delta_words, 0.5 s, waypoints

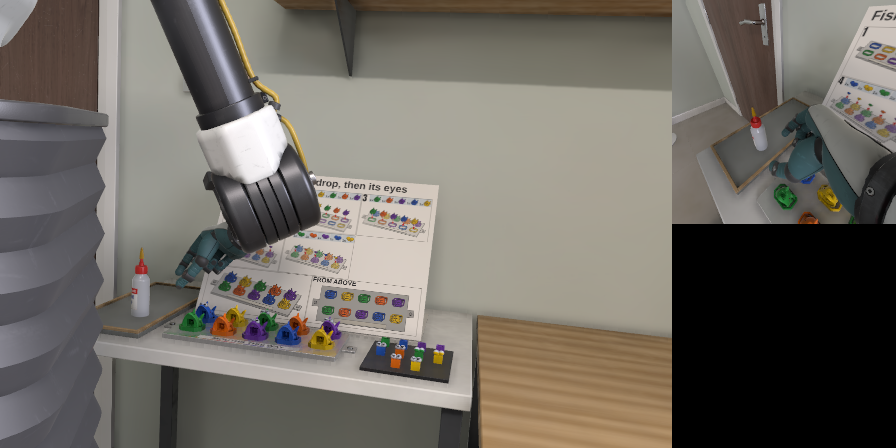R -250 246 1041, -63 77 -7, -26 -12 96, 29, tips 15 17 125, 15 77 126, 6 44 74, -10 40 66, -21 39 59. Base. Camera 336, 1 13 99, 100 -6 0

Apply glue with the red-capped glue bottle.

R left 46 up 2 away 18 tipnear 9 cw 17 tipleft 16 close 1t500500500i500500500m500500500r500500499l500500500 B500500500
